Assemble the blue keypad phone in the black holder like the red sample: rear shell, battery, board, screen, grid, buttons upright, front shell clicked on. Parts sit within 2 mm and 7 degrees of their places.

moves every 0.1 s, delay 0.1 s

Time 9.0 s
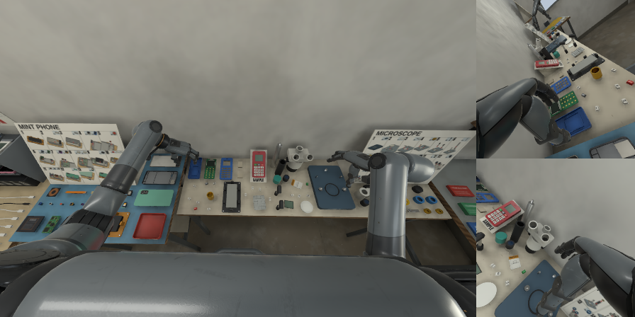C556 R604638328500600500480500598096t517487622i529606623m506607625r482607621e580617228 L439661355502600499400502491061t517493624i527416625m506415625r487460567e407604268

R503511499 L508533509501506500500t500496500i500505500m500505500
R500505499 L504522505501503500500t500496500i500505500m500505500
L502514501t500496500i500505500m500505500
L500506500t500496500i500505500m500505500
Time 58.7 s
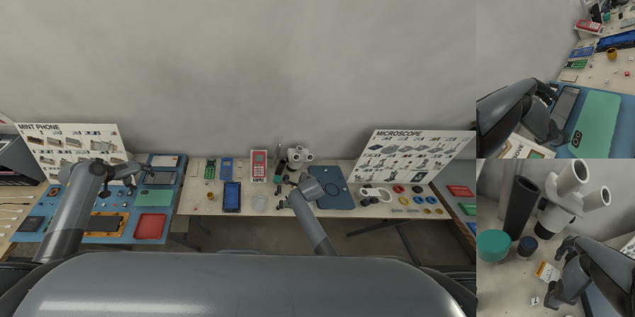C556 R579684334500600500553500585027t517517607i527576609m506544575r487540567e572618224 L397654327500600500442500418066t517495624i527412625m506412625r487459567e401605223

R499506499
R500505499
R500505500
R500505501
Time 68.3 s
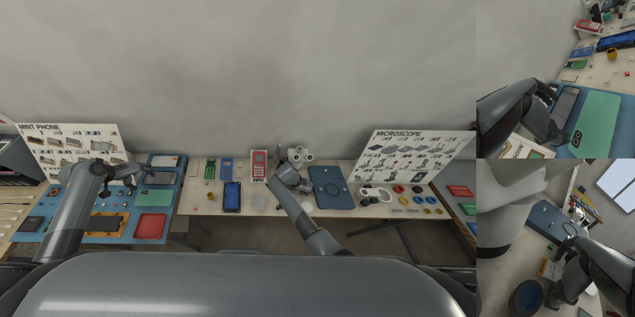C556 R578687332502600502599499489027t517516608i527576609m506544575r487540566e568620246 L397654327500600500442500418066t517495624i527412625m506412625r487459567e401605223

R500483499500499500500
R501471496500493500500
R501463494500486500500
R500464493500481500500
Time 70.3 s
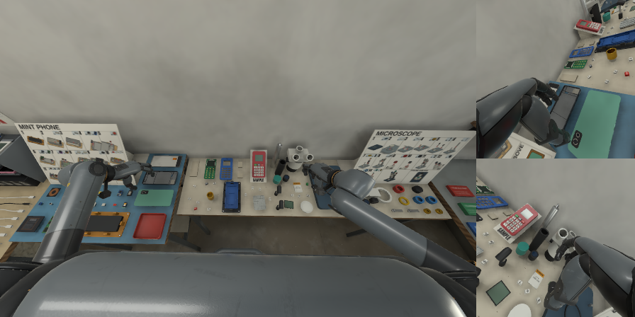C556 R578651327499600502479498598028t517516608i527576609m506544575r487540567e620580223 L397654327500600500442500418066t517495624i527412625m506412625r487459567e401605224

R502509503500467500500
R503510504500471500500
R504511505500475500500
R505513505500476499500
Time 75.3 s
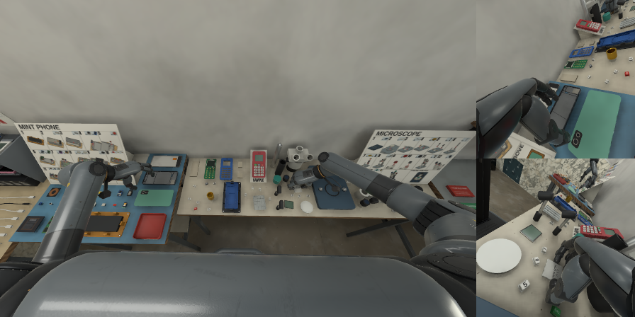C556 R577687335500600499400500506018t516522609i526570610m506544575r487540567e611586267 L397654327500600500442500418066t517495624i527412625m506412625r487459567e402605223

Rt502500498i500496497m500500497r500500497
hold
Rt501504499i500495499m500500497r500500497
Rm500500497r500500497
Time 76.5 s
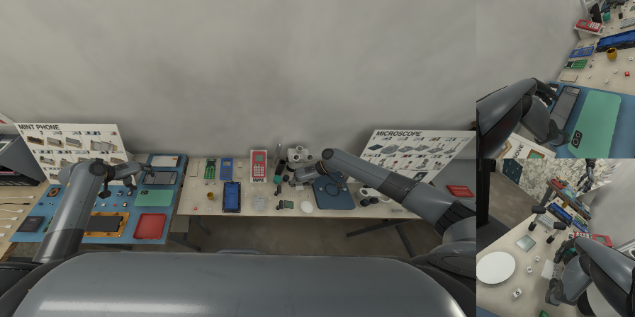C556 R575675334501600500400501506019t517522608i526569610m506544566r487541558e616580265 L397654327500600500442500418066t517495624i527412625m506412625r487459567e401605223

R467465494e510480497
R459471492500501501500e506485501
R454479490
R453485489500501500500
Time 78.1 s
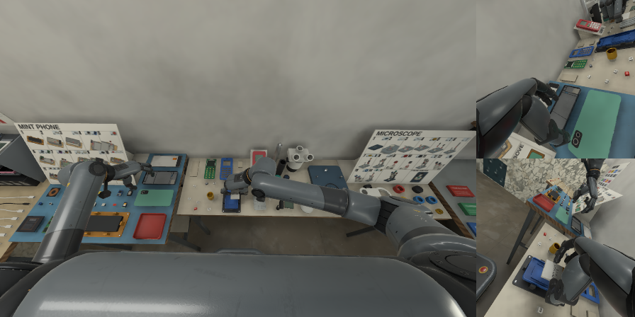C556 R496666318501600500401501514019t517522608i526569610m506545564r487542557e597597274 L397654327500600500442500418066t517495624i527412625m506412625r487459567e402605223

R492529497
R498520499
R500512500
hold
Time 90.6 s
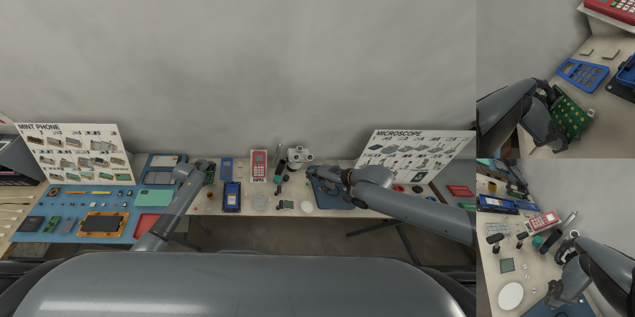C556 R585652324500600500445500584024t517519607i526574609m506544575r487540567e629554237 L458686351500600501470501404030t517485608i527422609m506456575r487460566e431620244

hold
L500500500
hold
L500499500t500503503i500497503
L500493500500501500500t500507509i501493510
L501487501500505500500
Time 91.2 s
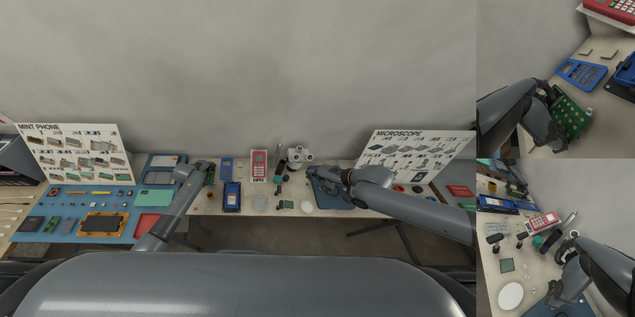C556 R585652324500600500445500584024t517519607i526574609m506544575r487540567e629554237 L458686351500600500470500405030t517486608i527421610m506456575r487460566e431620243

L502488501500512500500i500496506
L502492502500518500500t500502502
L502496503500523500500t500501501
L503497504500526500500
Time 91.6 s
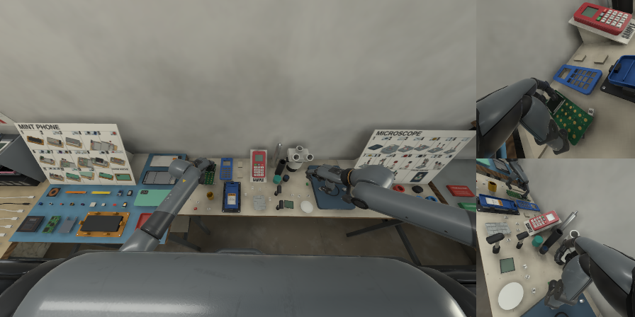C556 R585652324500600500445500584024t517519607i526574609m506544575r487540567e629554237 L459682351500600501455500411040t517492617i527415619m506456575r487460566e424618246

L503498503499527500500
L503499503499527500500
L503499503500527499500
L504498503500526499500
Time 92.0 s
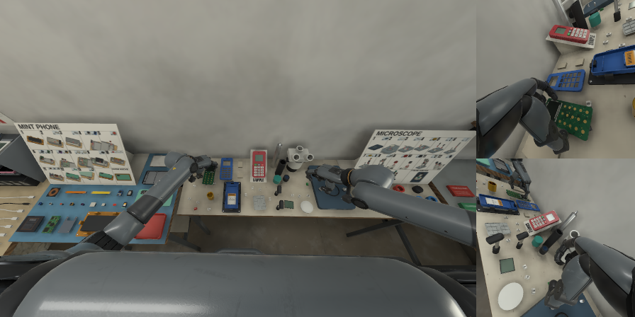C556 R585652324500600500445500584024t517519607i526574609m506544575r487540567e629554237 L460681352499600500427500431041t517493617i527415619m506456575r487460566e413611258

L504498503500526500500
L503498503500526500500
L502499502499523500500
L502499502499519500500
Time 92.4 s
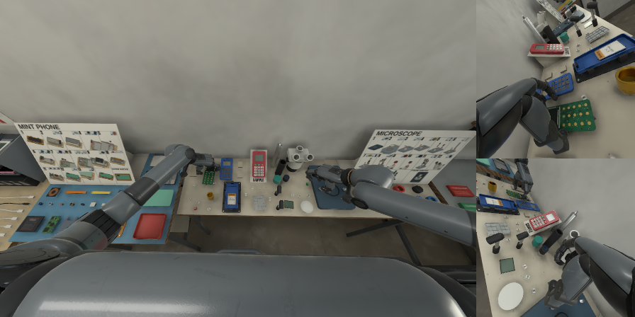C556 R585652324500600500445500584024t517519607i526574609m506544575r487540567e629554237 L462681354500600501405500469041t517493617i527415619m506456575r487460566e411605269

L502499501500513500500
L501499501500508500500
hold
hold
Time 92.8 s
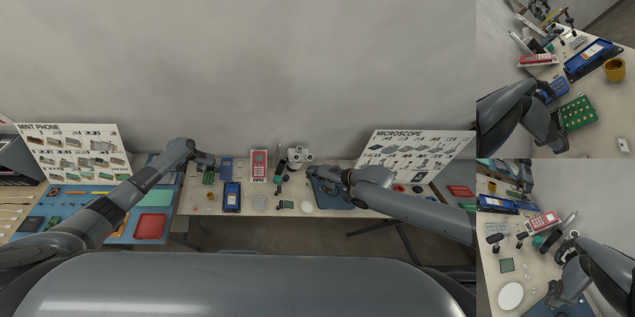C556 R585652324500600500445500584024t517519607i526574609m506544575r487540567e629554237 L462680354500600500401500489041t517493617i527415619m506456575r487460566e413603276

hold
L500500500500501500500
L500502499500503500500
L500504498500505499500
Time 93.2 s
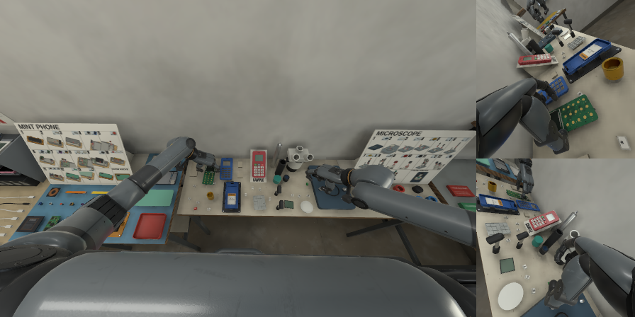C556 R585652324500600500445500584024t517519607i526574609m506544575r487540567e629554237 L462680354500600500400500492041t517493617i527415619m506456575r487460566e413603277

L499505499500504499500
L499506500
L500506499
L500506499
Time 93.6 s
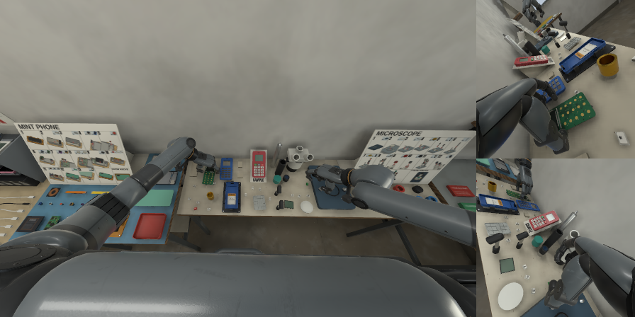C556 R585652324500600500445500584024t517519607i526574609m506544575r487540567e629554237 L462683354501600500400501497041t517493617i527415619m506456575r487460566e414603278

L500506500
L500505500
L500505500
L500506500
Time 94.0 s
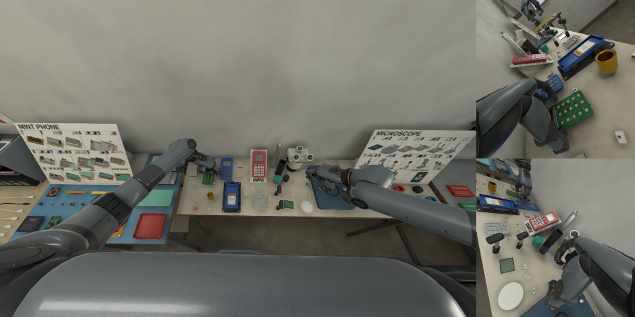C556 R585652324500600500445500584024t517519607i526574609m506544575r487540567e629554237 L462685354501600500400501497041t517493617i527415619m506456575r487460566e416603278

L500506500
L500500500
hold
hold
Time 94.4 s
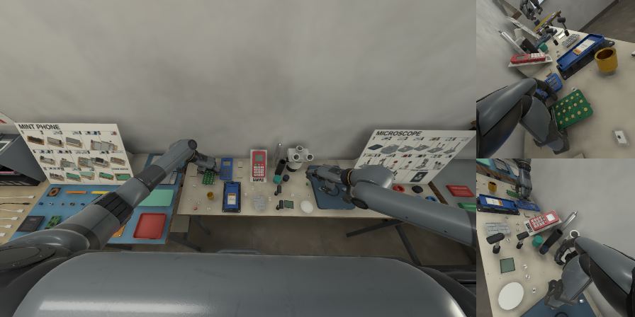C556 R585652324500600500445500584024t517519607i526574609m506544575r487540567e629554237 L462686354500600500400500497041t517493617i527415619m506456575r487460566e416603279

hold
hold
Lt499500500
hold
hold
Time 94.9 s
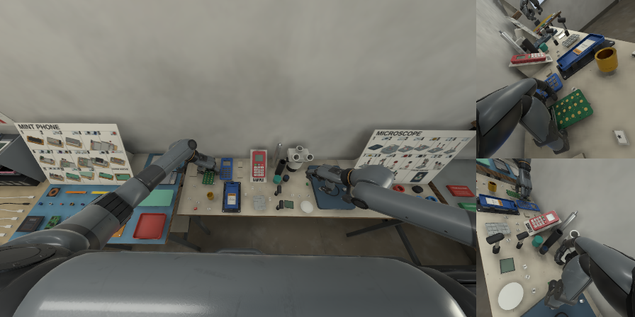C556 R585652324500600500445500584024t517519607i526574609m506544575r487540567e629554237 L462686354500600500400500497041t517493617i527415619m506456575r487460566e416603279

Lt499500501
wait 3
Lt500496494i500504494
Lt500491490i499510490
L500500500t500489490i499511491
Lt500498500i500499500
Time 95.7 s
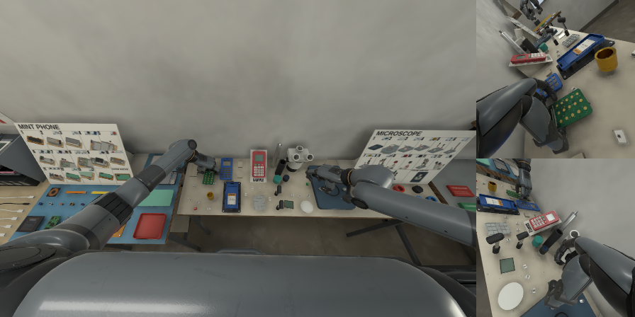C556 R585652324500600500445500584024t517519607i526574609m506544575r487540567e629554237 L462686354500600500400500497034t517489613i527420614m506456575r487460566e416603279

Lt501500503i500501502m500500499r500500499
Lt501499503i500504501m500500497r500500497
Lt501496498i500506497
Lt500497498i500503498m500500497r500500497
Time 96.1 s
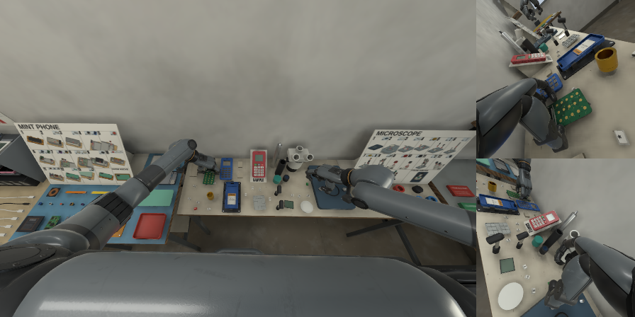C556 R585652324500600500445500584024t517519607i526574609m506544575r487540567e629554237 L462686354501600500400501497031t517486613i527421613m506456574r487460566e416603279

Lm500500497r500500497
Li500503499m500500497
Lt501496500i500504499m500500497r500500497
L500497500t501495499i500505498m500500497
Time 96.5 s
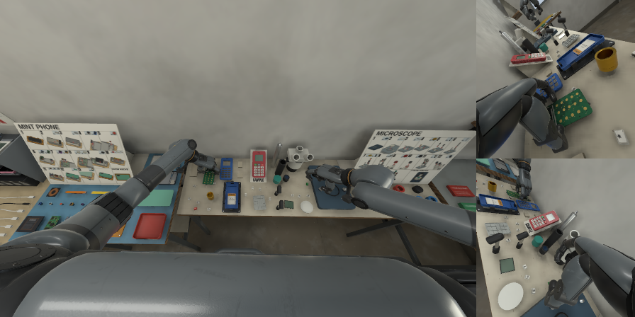C556 R585652324500600500445500584024t517519607i526574609m506544575r487540567e629554237 L462686354501600500400501497030t517486611i527422611m506456570r487460562e416603279

L501489499m500500497r500499497
L504482495m500500497
L511478487t501494499m500500497r500499498
L518479479500499501500r500499498
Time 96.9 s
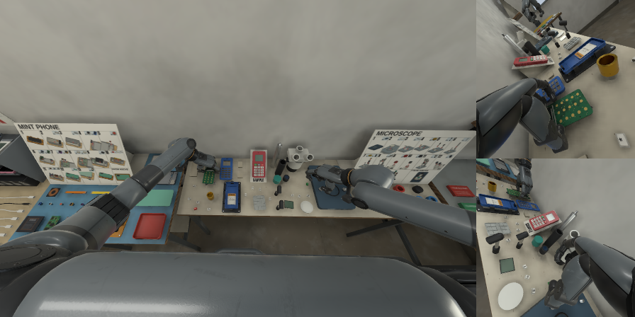C556 R585652324500600500445500584024t517519607i526574609m506544575r487540567e629554237 L463682353501600500400501497030t517486611i527422611m506456566r487459558e414603277

L526483472m500499498
L530488468499498500500
L531493467
L532497466500499499500
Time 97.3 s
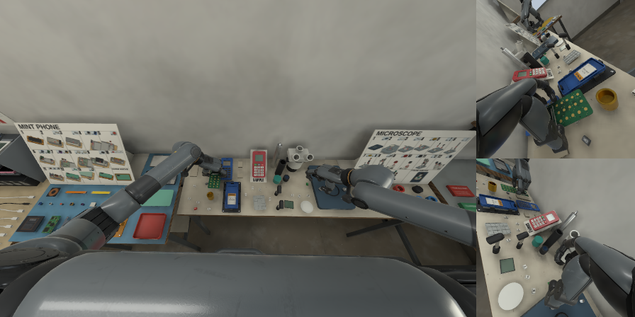C556 R585652324500600500445500584024t517519607i526574609m506544575r487540567e629554237 L472675343500600500400500495031t517486611i527422611m506456564r487458557e409605268

L532498466500498499500
L530501467
L526504472500499500500
L519507481
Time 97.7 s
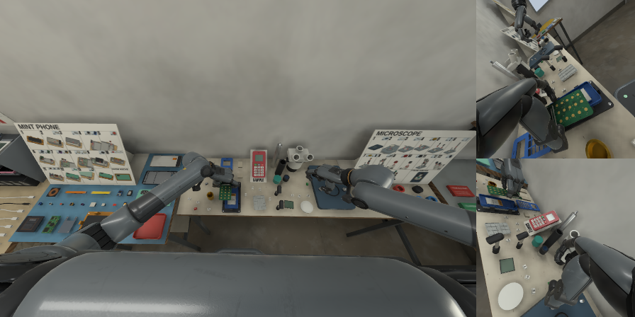C556 R585652324500600500445500584024t517519607i526574609m506544575r487540567e629554237 L486673329500600500400500492031t517486611i527422611m506455563r487458557e410609260

L510510490
L504510496
L500505499
hold
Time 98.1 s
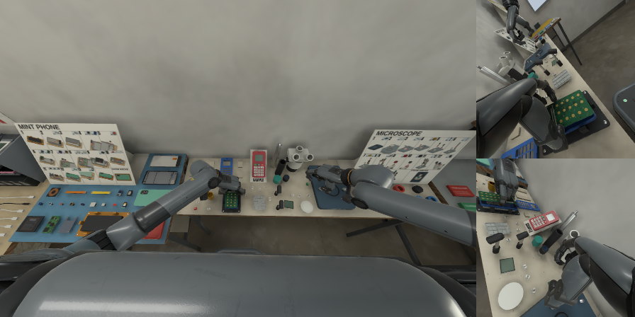C556 R585652324500600500445500584024t517519607i526574609m506544575r487540567e629554237 L493677321500600500400500492031t517486611i527422611m506455563r487458557e412611257

hold
L500500500
L500501501499499500500
L500502503495499501500
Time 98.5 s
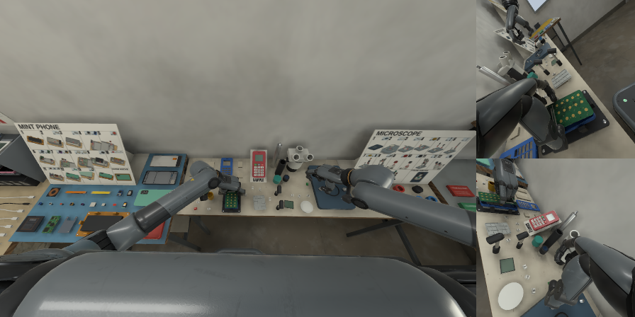C556 R585652324500600500445500584024t517519607i526574609m506544575r487540567e629554237 L493677321500600500400500492031t517486611i527422611m506455563r487458557e412611257

L500503505492498501500
L500505504493498501500
L500505501
L500505500
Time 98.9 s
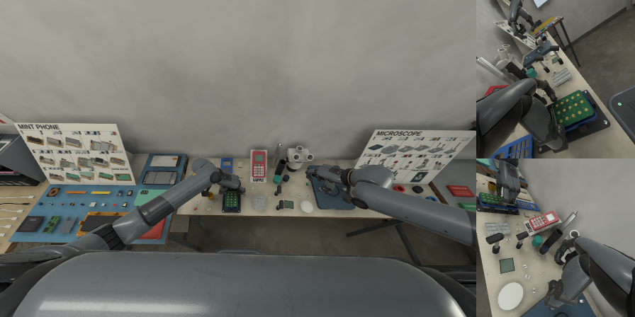C556 R585652324500600500445500584024t517519607i526574609m506544575r487540567e629554237 L493679322499600490401498489031t517486611i527422611m506455563r487458557e415611260

L500506500
L500506500
L500505500
L500500500
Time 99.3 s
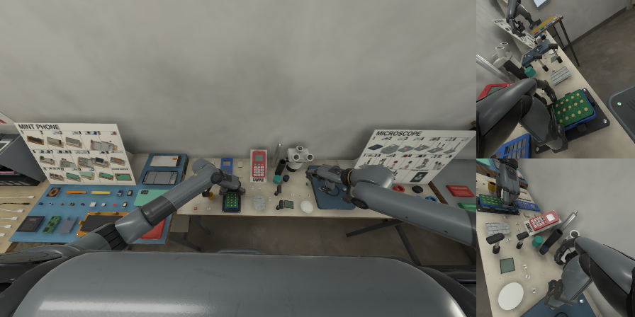C556 R585652324500600500445500584024t517519607i526574609m506544575r487540567e629554237 L493681322499600491401498489031t517486611i527422611m506455563r487458557e415611261

hold
hold
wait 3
L500499500t501496499i500504499
L500498500t500499500i500502500
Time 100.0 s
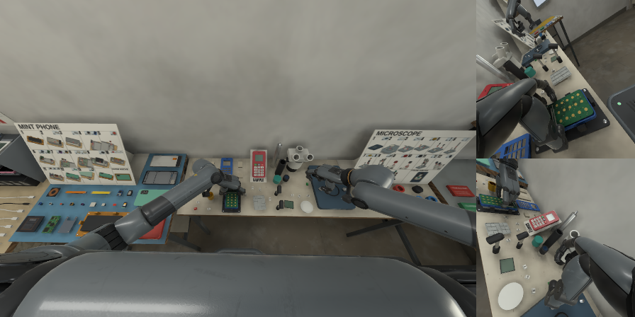C556 R585652324500600500445500584024t517519607i526574609m506544575r487540567e629554237 L493681322499600491401498489031t517486611i527422611m506455563r487458557e415611261

L499498500t500500501i500499501
Lt500501502i500498502
Li500498502
Lt500502501i500498502m500501504r500501503
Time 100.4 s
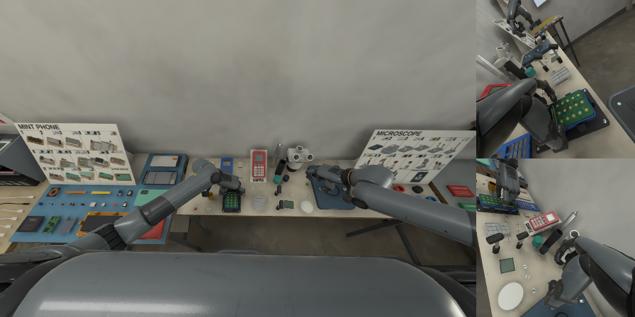C556 R585652324500600500445500584024t517519607i526574609m506544575r487540567e629554237 L493681322499600491401498489031t517486612i527421612m506455563r487458557e415611261

Li500498502m500501507r500501505
L500499500t500502500m500500506r500501505
L500496500t500502500m500500503
L500493500m500500502r500501503
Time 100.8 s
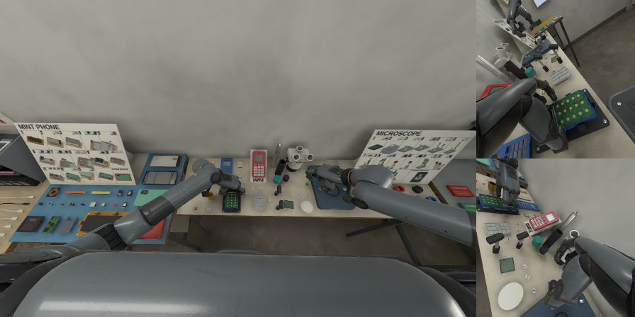C556 R585652324500600500445500584024t517519607i526574609m506544575r487540567e629554237 L493680322499600491401498489034t517488613i527418614m506456569r487459561e415611261

L500490500m500501503r500501504
L500491499m500500504
Lr500500503
L500499500m500500502
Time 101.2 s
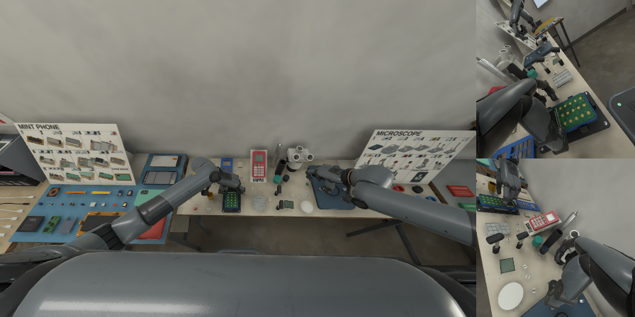C556 R585652324500600500445500584024t517519607i526574609m506544575r487540567e629554237 L493677322499600491401498489035t517489613i527418615m506457572r487460565e414611261

hold
Lm500500501
L498499501
L495495504
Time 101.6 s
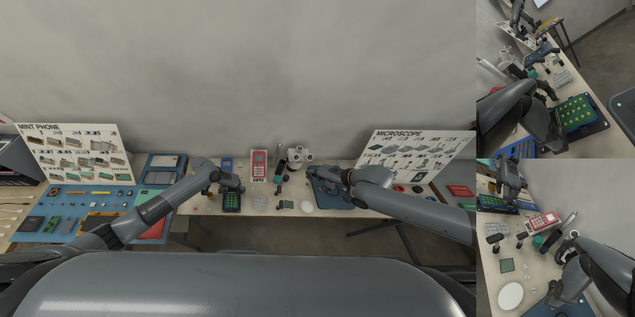C556 R585652324500600500445500584024t517519607i526574609m506544575r487540567e629554237 L493676322499600491401498489035t517489613i527418615m506456575r487460566e414611261

L492492507
L490492508
L492494506
L496497503
